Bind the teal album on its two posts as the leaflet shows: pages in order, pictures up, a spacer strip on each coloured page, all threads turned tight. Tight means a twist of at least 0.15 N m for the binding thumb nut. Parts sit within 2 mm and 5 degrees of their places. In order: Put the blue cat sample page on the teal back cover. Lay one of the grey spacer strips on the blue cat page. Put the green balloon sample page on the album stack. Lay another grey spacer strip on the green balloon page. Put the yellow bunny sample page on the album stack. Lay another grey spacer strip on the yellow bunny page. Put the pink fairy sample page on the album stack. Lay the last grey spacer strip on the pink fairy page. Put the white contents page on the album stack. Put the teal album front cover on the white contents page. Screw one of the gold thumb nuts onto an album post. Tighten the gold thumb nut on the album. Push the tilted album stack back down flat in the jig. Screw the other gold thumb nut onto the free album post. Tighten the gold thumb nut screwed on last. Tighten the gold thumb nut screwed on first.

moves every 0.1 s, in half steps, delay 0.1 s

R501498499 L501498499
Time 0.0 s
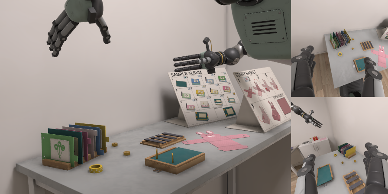C508 R540512578412507453454509588126t500425645i523574647m500574647r477574647e656514558 L457491468473573563587490548126t500576645i523426647m500426647r477426647e505415356

B504501505
B515503518
B529505535
B539508547
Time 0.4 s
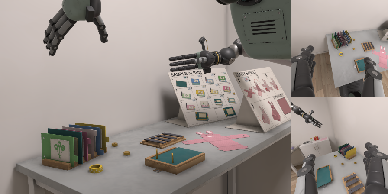C508 R533512578414507450450509586126t500425645i523574647m500574647r477574647e651514561 L454490465470573562585491552126t500576645i523426647m500426647r477426647e505415356

B544509553
B543509551
B536507543
B524505529
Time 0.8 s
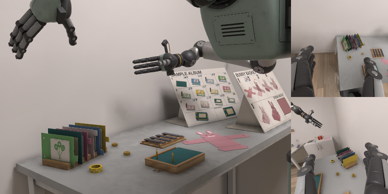C508 R495513580423507437438510578126t500425645i523574647m500574647r477574647e618514579 L435492456462574556576490564126t500576645i523426647m500426647r477426647e505415354

B510502513
hold
hold
hold
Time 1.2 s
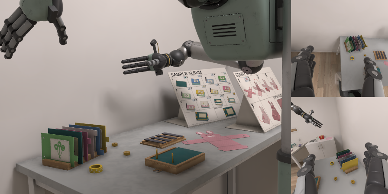C508 R489512577425507434435509575126t500425645i523574647m500574647r477574647e607515584 L433490451460573555574490567126t500576645i523426647m500426647r477426647e507415353

hold
hold
hold
hold
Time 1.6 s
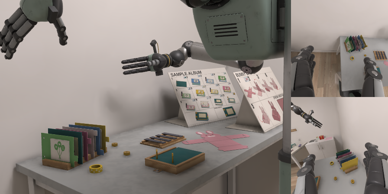C508 R488513578425507434435510575126t500425645i523574647m500574647r477574647e606514584 L432491452460573555574490567126t500576645i523426647m500426647r477426647e505415354

hold
hold
R504502496508498503500 L492504497506496495500t500498500i500502500m500502500r500502500
R507508490517496506500 L480512499512490486500t500495500i500505500m500505500r500505500
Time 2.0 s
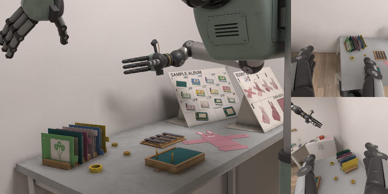C508 R489513577425508434434507575126t500425645i523574647m500574647r477574647e607514585 L432491452460573556573488567126t500575645i523426647m500426647r477426647e505415353

R515514481532494511500 L473530512519488474500t500492500i500508500m500508500r500508500
R524522470549492517500 L472548529527486461500t500490500i500510500m500510500r500510500
R532528461564488525500 L475562556529488451500t500490500i500511500m500511500r500511500
R537532455575484528500 L483566581526494449500t500491500i500511500m500511500r500511500
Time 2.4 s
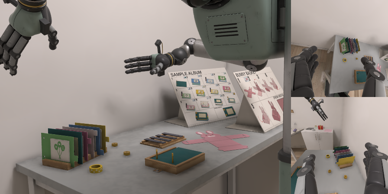C508 R493517573427519434432479570126t500425645i523574647m500574647r477574647e611512585 L427499457472572564561462570113t500566645i523436647m500436647r477436647e495422353

R537534457574482527500 L494558590517500457500t500493500i500511500m500511500r500511500
R535532462567482525500 L503546588510504466500t500494500i500511500m500511500r500511500
R532528464560480523500 L511536582505504473500t500494500i500511500m500511500r500511500
R531524466555476517500 L517530574502506479500t500493500i500511500m500511500r500511500e429666553
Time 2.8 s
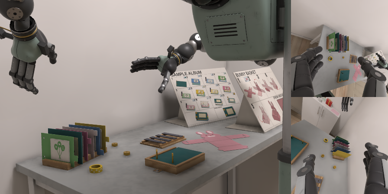C508 R501526563430542442433432531126t500425645i523574647m500574647r477574647e623506587 L426512479497569573544436563089t500557646i523451647m500451647r477451647e467454361

R528522468552476515500 L517526569499506482500t500492499i500511500m500511500r500511500e440648570
R529526467555472515500 L521528579496508481500t500491499i500512500m500512500r500512500e440624594
R535534459565464516500 L531534597492512480500t500490500i500512500m500512500r500512500e436608625
R538536456570458519500 L539538606487514480500t500490500i500512500m500512500r500512500e439570637
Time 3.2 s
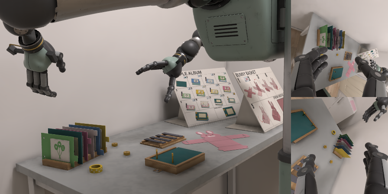C508 R507533555437559450441421483126t500425645i523574647m500574647r477574647e626502588 L431519496513570571537431562067t500549645i523464647m500464647r477464647e454483381

R540538455572452518500 L546540608481516482500t500490500i500512500m500512500r500512500e442520637
R541538450570446514500 L550540604475516488500t500490500i500512500m500512500r500512500e446484635
R539536450566442509500 L552542599469514493500t500490500i500512500m500512500r500512500e453462643
R537536452563440506500e449504512 L550548595462514500500t500489500i500512500m500512500r500512500e463446660
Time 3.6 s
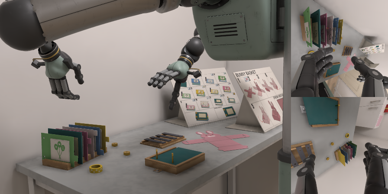C508 R516542544447576463468442425126t500425645i523574647m500574647r477574647e623501590 L442529520529579554538439570043t500538645i523478647m500478647r477478647e443482411

R537536455561438504500e441484522 L548554589452514510500t500488500i500506500m500506500r500506500e478428685
R537534455557440502500e433472527 L541554579446512521500t500487500i500506500m500506500r500506500e504414698
R534532460547442500500e424474521 L525542559445506532500t500487500e530410691
R530528461540446496500e414478520 L510532540448502541500t500487500e558418679
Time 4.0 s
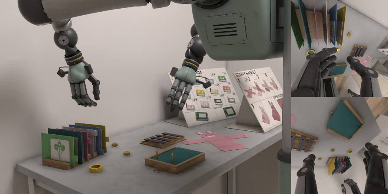C508 R522549536458588476505475403126t500425645i523574647m500574647r477574647e613498594 L449541536524595522549469582024t500527645i523485647m500485647r477485647e441469442

R533530456540442493500e393472515 L500532527456500538500t500496499i500503499m500503499r500503499e570440654
R536534450543434490500e364466504 L494538517469498534500t500488495i500507497m500507497r500507497e569470621
R530534453540436487500e352456493 L493538507481498523500t500497500i500500499m500500499r500500499e550494574
R524530458536444488500e351444481 L497534500t500497500i500500499m500500499r500500499e527500538
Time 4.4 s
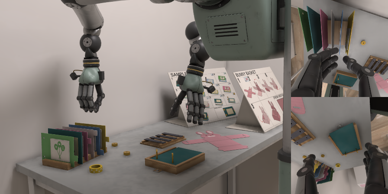C508 R530557528472595488549504413126t500425645i523574647m500574647r477574647e590492597 L449549541497600493551508586008t500516643i523490646m500490646r477490646e454456474

R521522470527458491500e379446476 L500524494500500503500t500492497i500502499m500502499r500502499e511502515
R518514481519474494500e419460480 L503510494t500501501i500498501m500498501r500498501
R512506489510486496500e457476489 Lt500498500i500499501m500499501r500499501
Re483488497 Lt500494499i500502500m500502500r500502500
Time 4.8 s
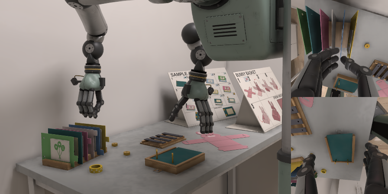C508 R533562522479598500572515432126t500425645i523574647m500574647r477574647e562480591 L448553541495600491551510586006t500513644i523489646m500489646r477489646e457456478

Lt500502501i500498501m500498501r500498501
hold
hold
L500498497
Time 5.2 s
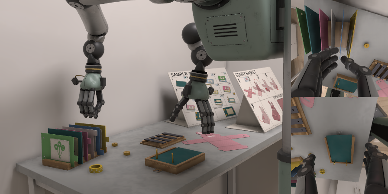C508 R534562523480598500572515432126t500425645i523574647m500574647r477574647e561480591 L449553541495599491551510586007t500513644i523488646m500488646r477488646e457456478

hold
hold
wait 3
R502498496 L503498494
hold
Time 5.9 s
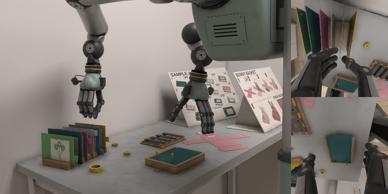C508 R534562522480598500572515432126t500425645i523574647m500574647r477574647e561480591 L449553541495600491551510586010t500515644i523487647m500487647r477487647e457456478

R503498497
R503498497
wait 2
L503508497
L503520497e505504509
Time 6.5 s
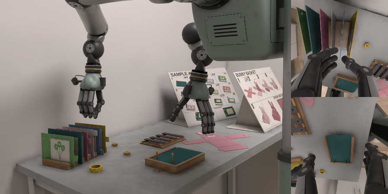C508 R534562522480598500572515432126t500425645i523574647m500574647r477574647e561480591 L449553541495600491551510586010t500515644i523487647m500487647r477487647e457456478

L502534496e508508512
L503542494e504518510
L503540494503498500500
L502528496
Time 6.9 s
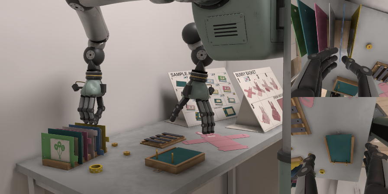C508 R534562522480598500572515432126t500425645i523574647m500574647r477574647e561480591 L449560540495600491551510586010t500515644i523487647m500487647r477487647e458458479

L502518496500500500500
L502510496
L500504497
hold
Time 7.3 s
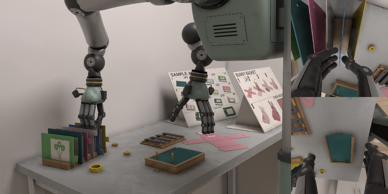C508 R534562522480598500572515432126t500425645i523574647m500574647r477574647e561480591 L449565540495600492550510586010t500515644i523487647m500487647r477487647e458461480

hold
R500498497 L503498497i500501500m500501500r500501500
R499498496e501494504 Lt500497501i500504500m500504500r500504500
R496496496501498501500e496484504 Lt500496501i500505500m500505500r500505500
R494494497500496503500e496476501 Li500505500m500505500r500505500
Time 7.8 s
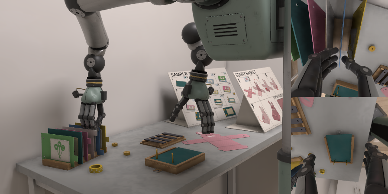C508 R533561522480598500572515432126t500425645i523574647m500574647r477574647e560479591 L449565540495600492550510586007t500514645i523489647m500489647r477489647e458461480

R493492496500494503500e496476501 Lt500494500i500505500m500505500r500505500
R490490493501492504500e492478500 Lt500494500i500505500m500505500r500505500
R485488492501490504500e492476497 L501494499t500495498i500502499m500502499r500502499
R481488491503488506500e487470498 L503486497t500490494i500505497m500505497r500505497
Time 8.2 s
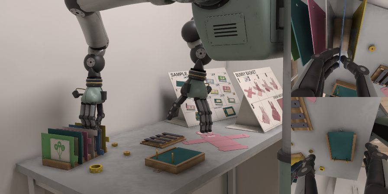C508 R531560521477597499576517437126t500425645i523574647m500574647r477574647e557473590 L449565540495600492550510586000t500510646i523493647m500494647r477494647e458461480

R476484489503486509500e485460498 L501472499t500484491i500508496m500508496r500508496
R475482488503484509500e486458497 L501446499t500484491i500509496m500508496r500508496
R472480488503482509500e494468500 L503420500t500484492m500509496r500508496e500446492
R468478486502478511500 L503398500e504424493
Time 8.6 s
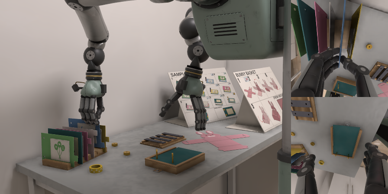C508 R525556519471596498581523446126t500425645i523574647m500574647r477574647e554466589 L449557540495600492550509586000t500508644i523494646m500494646r477494646e457457479

R468476486502478511500 L504390499500498500500e513416496
R466474488502478511500 L510386499502486496500e517412495
R465476486502478511500 L521402494499472490500e517430492
R464478487504478513500 L529438490501454483500e506460489
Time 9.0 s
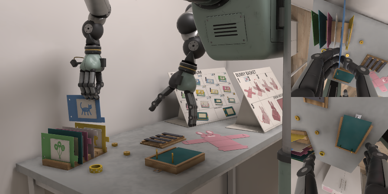C508 R517551517464593494587531460126t500425645i523574647m500574647r477574647e553463589 L451533540498600493544508589000t500508644i523494646m500494646r477494646e459438476

R464478487504480513500 L533478486502438479500e485498478
R462476486504480513500 L529498484502432476500e470520468
R465476486505480512500 L525502482501430475500e467522462
R465476486507480513500 L522502482498430474500e467526459
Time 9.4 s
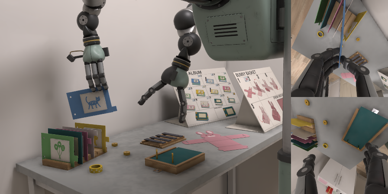C508 R509547515457590491588540476126t500425645i523574647m500574647r477574647e554462589 L457528538517599496500504600000t500508644i523494646m500494646r477494646e456434470

R467478485507480513500e503512503 L516500482492432474500
R467476485508480514500e501514501 L511502482488434473500
R466476488508480514500 L504506480484436471500e480528472
R465478489508480514500 L499510476481436468500e480532470
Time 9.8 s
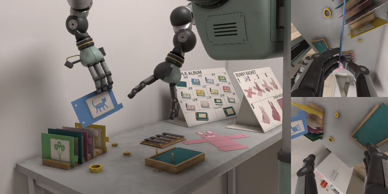C508 R500541511449585489586551494126t500425645i523574647m500574647r477574647e553462589 L460529534539592504448518583000t500508644i523494646m500494646r477494646e448442459

R465478486507482513500 L495512472481436468500
R465476486507480513500 L491514467478436468500
R465476486508480514500 L490520463474440467500
R466480488507482513500 L490528460469444466500e491536478
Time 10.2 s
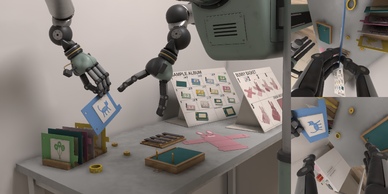C508 R492537509444581486581558508126t500425645i523574647m500574647r477574647e552462589 L459531528555583511426542552000t500508644i523494646m500494646r477494646e444449452

R469486488505484512500 L493532457466448463500
R472496491504488510500 L492534453466448463500e492540474
R475504491504492507500 L496536449464450465500e491542470
R481508491501496504500 L511516457470460471500e491538464
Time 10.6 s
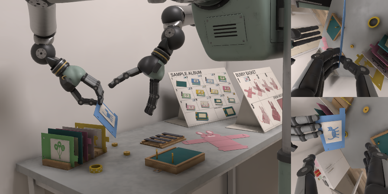C508 R484535507439577483575564520126t500425645i523574647m500574647r477574647e552464588 L456540518572568517431573500000t500508644i523494646m500494646r477494646e441460442

R486512491500498503500 L525494468480470478500e495532453
R493510496 L527480488490484490500e497516467
R496508498 L524478499e499500487
R497506500 L515486505499500499500
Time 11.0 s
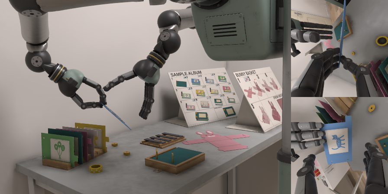C508 R481537505438577483574564520126t500425645i523574647m500574647r477574647e551466587 L460538514576562521441579483000t500508644i523494646m500494646r477494646e439465434

Li500509496r500508497
R500500500
hold
hold
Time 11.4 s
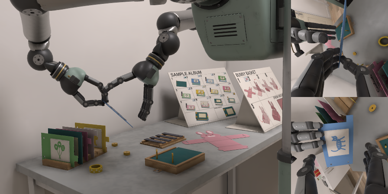C508 R481538506438577483574564520126t500425645i523574647m500574647r477574647e551467587 L461537514576561521441579483000t500508644i523494646m500494646r477494646e439464434

hold
hold
hold
hold
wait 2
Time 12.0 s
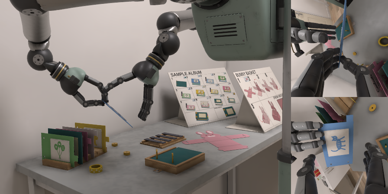C508 R481538506438577483574564520126t500425645i523574647m500574647r477574647e551467587 L461537514576561521441579483000t500508644i523494646m500494646r477494646e439464434

R504498502 L506498500
hold
hold
hold
R490514495500498506500t500503500i500497500m500497500r500497500
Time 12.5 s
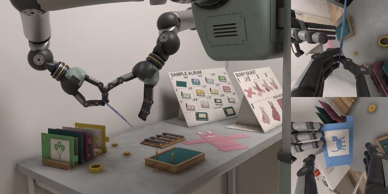C508 R481538506438577483574564520126t500425645i523574647m500574647r477574647e551467587 L461537514576561521441579483000t500508644i523494646m500494646r477494646e439464434

R476528492497498511500t500507500i500493500m500493500r500493500
R476532492497500511500t500510500i500490500m500490500r500490500
R482526495497502511500t500511500i500490500m500490500r500490500 L504498502
R489514497t500509500i500490500m500490500r500490500
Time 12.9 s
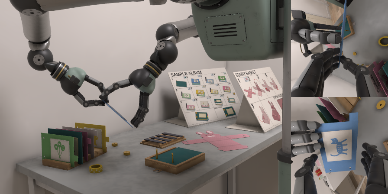C508 R476544504433572481569569520115t500433645i523565647m500565647r477565647e553475588 L461537514576561521441579483000t500508644i523494646m500494646r477494646e439464434

R497506500t500507500i500489500m500489500r500489500
Rt500506500i500490500m500490500r500490500
Ri500496500m500496500r500496500
Rt500498500i500501500m500501500r500501500
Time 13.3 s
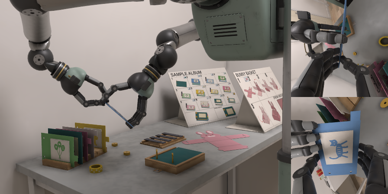C508 R475546504432571481568571519099t500439645i523555647m500555647r477555647e554478588 L461537514576561521441579483000t500508644i523494646m500494646r477494646e439464434

Rt500502501i500499500m500500501r500500501
Rt500507501i500497500m500497500r500497500
Ri500495500m500495500r500495500
Rt500510501i500492500m500492500r500492500
Rt500510501i500492500m500492500r500492500
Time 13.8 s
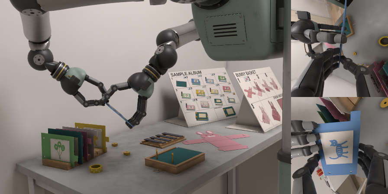C508 R475545504432571481568571519098t500439646i523555647m500555647r477555647e554478588 L461537514576561521441579483000t500508644i523494646m500494646r477494646e439464434

Rt500511500 Lt500489495i500507497m500507497r500507497
Lt500496498i500502499m500502499r500502499
Rt500511501 Lt500501500i500499500m500499500r500499500
hold
